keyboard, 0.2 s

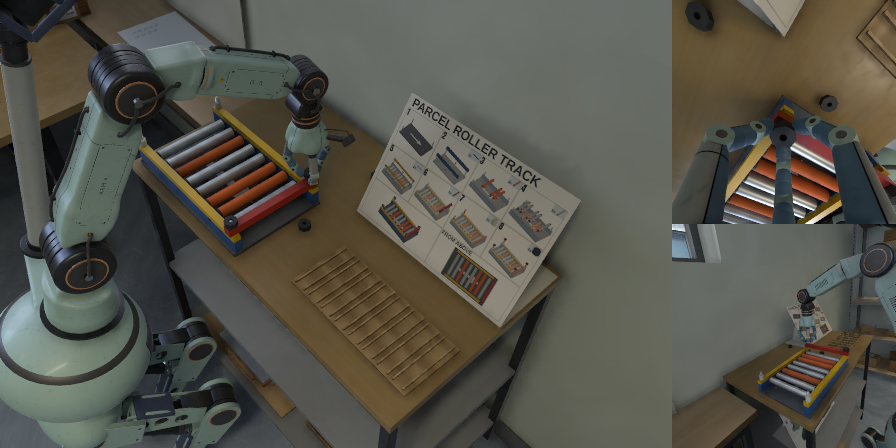R -60 1010 1050, 1 100 0, -71 1 -71, 23, tips 0 -21 146, 17 9 146, -16 8 146. Base. Camera 1108, 0 75 66, 100 0 0

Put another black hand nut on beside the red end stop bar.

> a1 f1 w1 q10 z2 thumb 0 -9 3 index 10 5 4 middle -8 8 3
